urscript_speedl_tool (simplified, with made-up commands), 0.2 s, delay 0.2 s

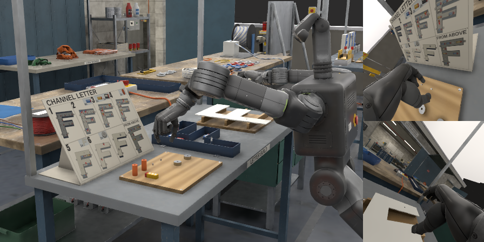R 289 407 2157, -42 77 48, -51 -64 58, 86, tips 15 -4 124, 21 98 125, 4 97 125, -12 98 122, -28 98 106. L -57 488 1595, -6 100 -1, 95 6 32, 19, tips 15 -23 124, 15 -70 125, 7 -43 74, -10 -41 66, -21 -39 59. Base. Camera 566, 0 25 97, 100 -1 0

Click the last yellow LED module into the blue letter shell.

right: speedl(in_tool([0.000, 0.000, 0.000, 0.00, 0.00, 0.00]), a=5)
right: rq_move(25)
right: set_thumb([0.000, 0.000, 0.000])
right: set_index([0.000, 0.000, 0.000])
right: set_middle([0.000, 0.000, 0.000])
right: set_ring([0.000, 0.000, 0.000])
right: set_little([0.000, 0.000, 0.000])
left: speedl(in_tool([-0.167, -0.160, 0.010, -0.03, -0.07, -0.91]), a=5)
left: rq_move(205)
left: set_thumb([0.000, 0.000, 0.000])
left: set_index([0.000, 0.000, 0.000])
left: set_middle([0.000, 0.000, 0.000])
left: set_ring([0.000, 0.000, 0.000])
left: set_little([0.000, 0.000, 0.000])
set_base([0.000, 0.000, 0.00])
